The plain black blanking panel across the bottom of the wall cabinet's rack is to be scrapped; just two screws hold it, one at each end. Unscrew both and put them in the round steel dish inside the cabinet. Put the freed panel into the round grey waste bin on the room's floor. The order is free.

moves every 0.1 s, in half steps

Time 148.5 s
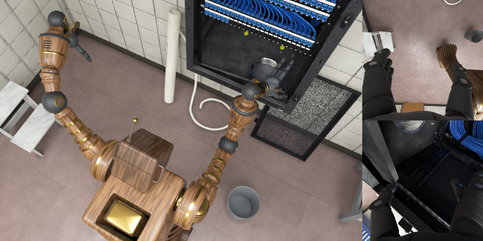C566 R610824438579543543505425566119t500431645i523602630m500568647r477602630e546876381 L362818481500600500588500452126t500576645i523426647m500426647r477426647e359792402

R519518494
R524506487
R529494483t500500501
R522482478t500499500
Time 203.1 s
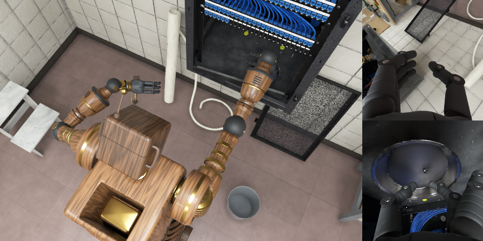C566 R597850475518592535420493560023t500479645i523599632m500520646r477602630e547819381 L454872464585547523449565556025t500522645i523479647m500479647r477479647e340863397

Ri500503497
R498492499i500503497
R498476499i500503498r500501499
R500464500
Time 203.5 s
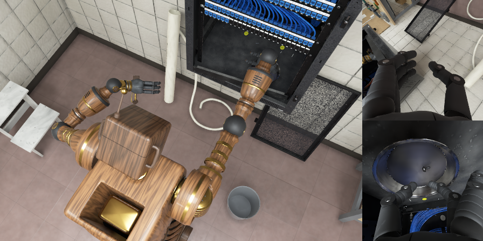C566 R597848475518592535420493560023t500479645i523599632m500520646r477601631e547817381 L454872464585547523449565556025t500522645i523479647m500479647r477479647e340863397

R499460497i500504497r500502498
R499466497i500502498
R500482500
hold
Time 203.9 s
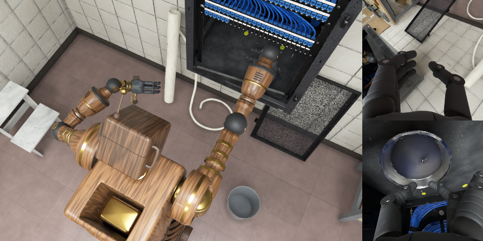C566 R597842475518592535420493560023t500479645i523601631m500520646r477601631e547812382 L454872463585547523449565556025t500522645i523479647m500479647r477479647e340863397

Ri500502498
Ri500503497
Rt500498501m500502501
R499498497t500487504i500497502m500512504r500496503
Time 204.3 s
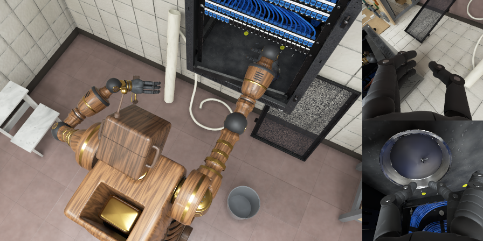C566 R597842475518592535420493560024t500479645i523600631m500520646r477601631e547812382 L454872464585547522449565556025t500522645i523479647m500479647r477479647e340863397

Rt500469505i500490507m500526504r500489508
Rt500455501i500482511m500544501r500482512
Rt500457497i500480511m500543497r500479511
Rt500471496i500486506
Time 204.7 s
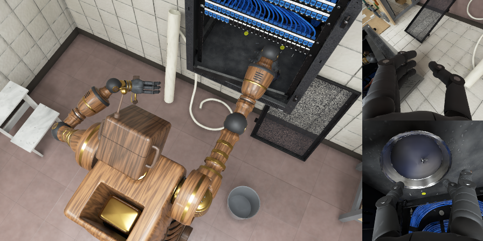C566 R597842475518592535420493560099t500442649i523582645m500559650r477582644e547812382 L454872464585547523449565556025t500522645i523479647m500479647r477479647e340863397

Rm500515496
Rt500491498
Rt500495498
R498496499502502501500t500499499i500499500m500499500r500499500
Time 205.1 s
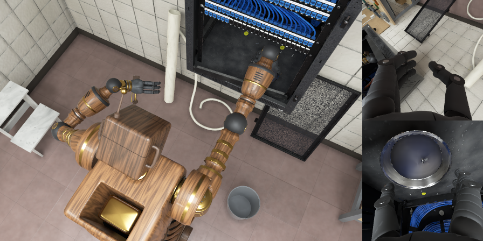C566 R597842475518592535420493560126t500426646i523574647m500573646r477574647e547812382 L454872464585547523449565556025t500522645i523479647m500479647r477479647e340863397

R496492498503504504500t500505501i500497501m500496501r500497501
R493488496505506509500t500503499i500496500m500496500r500496500
R489482495506510514500t500508503i500495502m500495502r500495502
R486482493509514518500t500499498i500500499m500500499r500500499
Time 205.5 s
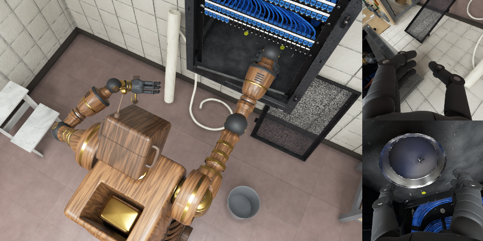C566 R596839474514592538424486564121t500430646i523570647m500569647r477570647e548813381 L454872464585547522449565556025t500522645i523479647m500479647r477479647e340863397

R485482490511514519500t500502499i500497499m500497499r500497499
R486484488510514521500i500498499r500498499
R486484488509514522500t500502499i500496499m500496499r500497499
R484486488508514524500t500503499i500496500m500495500r500496500
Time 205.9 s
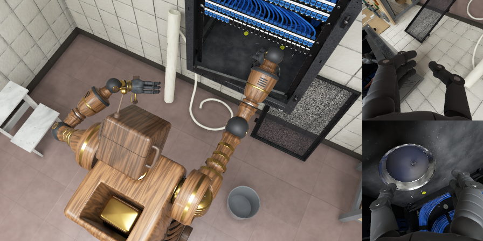C566 R592835472505590543435470570116t500432645i523567647m500566646r477567647e550819380 L454872464585547522449565556025t500522645i523479647m500479647r477479647e340863397

R482488487507514526500t500503500i500495500m500494501r500496500
R481490484507514526500t500509500i500495500m500494500r500495500
R482490482506514528500i500495500m500495500r500496500
R481488480506514528500t500508500i500495500m500496500r500490500
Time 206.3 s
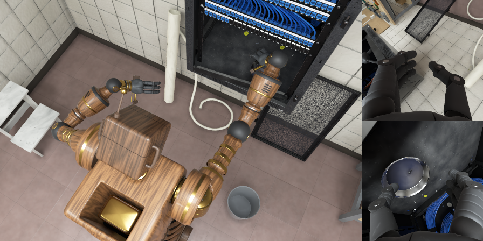C566 R588833469492587549451454574102t500439645i523561647m500559647r477561647e552824377 L454872464585547522449565556025t500522645i523479647m500479647r477479647e340863397

R479486479506512528500t500507500i500495500m500495500r500496500
R479484479506512529500t500507500i500495500m500495500r500490500
R478480478504512529500t500506500i500495500m500495500r500496500
R476478477503510526500t500506500i500490500m500495500r500496500
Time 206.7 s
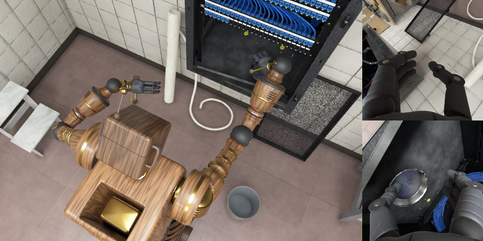C566 R583829464479582554470442576090t500446645i523555647m500554647r477553647e555829374 L454872464585547522449565556025t500522645i523479647m500479647r477479647e340863397

R473476478503508526500t500506500i500495500m500495500r500495500
R471476477503508526500t500507500i500495500m500495500
R471480477499510524500t500507500i500495500m500495500r500495500
R471482477497510523500t500507499m500495500r500495500
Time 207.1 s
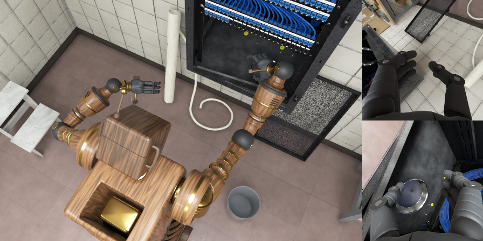C566 R576824459468576557487437577078t500452645i523549647m500548647r477548647e557833371 L454872463585547522449565556025t500522645i523479647m500479647r477479647e340863397

R471490477495510524500t500506499i500495500m500495500r500495500
R472496480493510523500t500506500i500495500m500490500r500490500
R474502480491512522500t500506500i500495500m500495500r500495500
R474510480488514523500t500504500i500489500m500495500r500490500
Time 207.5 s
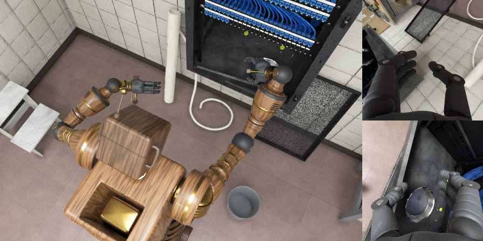C566 R570823455460573556505441580064t500459645i523543647m500540647r477540647e558838369 L454872464585547522449565556025t500522645i523479647m500479647r477479647e340863397

R473516482488514523500t500504500i500495500m500495500r500495500
R475520483487514522500t500505500i500495500r500495500
R478520485486514520500t500505500i500495500m500495500r500495500
R482520487487512518500t500505500m500495500r500495500
